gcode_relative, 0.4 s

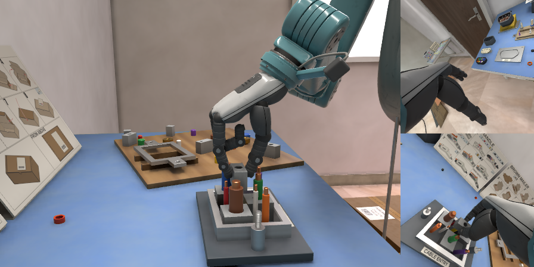R 443 -153 89, 0 -1 -100, 89 -46 1, 5, tips 15 33 124, 16 61 126, 6 45 63. L 373 499 248, 0 0 -100, -86 -50 0, 96, tips 15 12 123, 21 -106 124, 4 -106 125. Base. Camera 756 279 267, -49 -84 -23, -86 51 -2

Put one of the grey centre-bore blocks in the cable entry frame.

T1 G91 G1 X0.0 Y0.0 Z0.0 A0.0 B0.0 C0.0 S11.2
T1 M100 (thumb) -0.2 -3.7 0.2
T1 M100 (index) -0.2 4.5 0.3
